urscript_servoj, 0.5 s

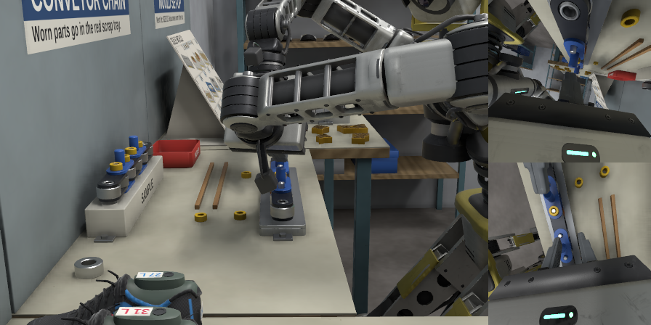R joints 123 5 -108 93 -51 56 -15, 375 114 96, -1 34 -94, 100 2 0, 32. L joints -42 109 36 107 -18 72 -93, 350 212 99, -20 -83 -52, 97 -24 0, 0. Torso joints 290. Base. Camera 343 1154 326, 7 -97 -25, -100 -6 -3
servoj([2.1524, 0.0858, -1.8926, 1.6217, -0.8905, 0.9846, -0.2650]) # right
rq_move(181) # right
servoj([-0.7386, 1.8974, 0.6199, 1.8720, -0.3175, 1.2522, -1.6236]) # left
rq_move(255) # left
set_torso([0.290])
set_base([0.000, 0.000, 0.0000])

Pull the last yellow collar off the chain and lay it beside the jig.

servoj([2.1369, -0.1109, -1.8683, 1.5090, -0.8990, 0.9492, -0.1713]) # right
servoj([-0.7407, 1.8971, 0.6195, 1.8730, -0.3182, 1.2490, -1.6266]) # left
